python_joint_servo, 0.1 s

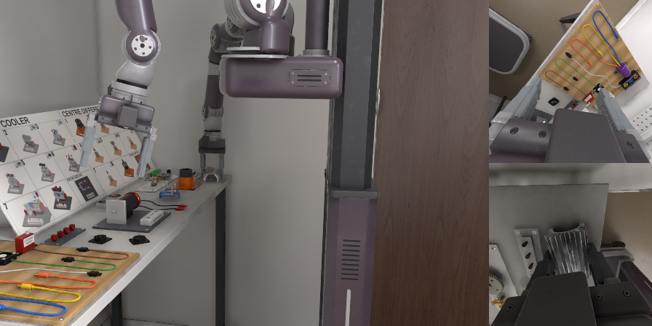R joints 59 86 7 67 0 18 26, 291 -568 787, 1 -2 -100, -100 -10 -1, 55. L joints 24 23 43 122 -1 -22 94, 311 300 979, 23 10 -97, 86 45 25, 94. Torso joints 864. Base. Camera -41 1166 1159, 12 -97 -19, -99 -12 1
right.servo_j([1.025, 1.506, 0.116, 1.177, 0.003, 0.323, 0.447])
right.gripper.move(0.055)
left.servo_j([0.426, 0.398, 0.742, 2.137, -0.017, -0.388, 1.644])
left.gripper.move(0.094)
torso.move(0.864)
base.move(0.000, 0.000, 0.000)

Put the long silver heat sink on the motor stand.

right.servo_j([1.027, 1.452, 0.127, 1.224, 0.003, 0.318, 0.446])
right.gripper.move(0.051)
left.servo_j([0.428, 0.398, 0.743, 2.136, -0.018, -0.389, 1.644])
